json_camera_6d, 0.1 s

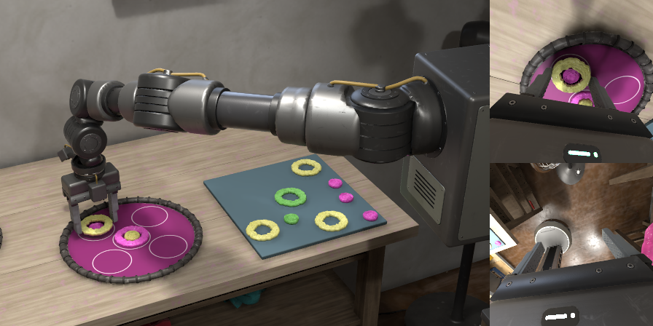R 711 -268 1770, 1 86 51, 96 -15 25, 110. L -316 124 1711, 1 86 52, 85 -28 45, 71. Camera 1010, -1 -86 -51
{"right": {"position": [0.711, -0.268, 1.770], "rotation": [-0.290, -0.490, 0.822, 0.957, -0.153, 0.246], "gripper": 0.110}, "left": {"position": [-0.316, 0.124, 1.711], "rotation": [-0.532, -0.434, 0.727, 0.847, -0.278, 0.453], "gripper": 0.071}}

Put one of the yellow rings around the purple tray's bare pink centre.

{"right": {"position": [0.711, -0.268, 1.770], "rotation": [-0.289, -0.490, 0.822, 0.957, -0.152, 0.245], "gripper": 0.110}, "left": {"position": [-0.317, 0.129, 1.715], "rotation": [-0.531, -0.434, 0.727, 0.847, -0.278, 0.453], "gripper": 0.071}}
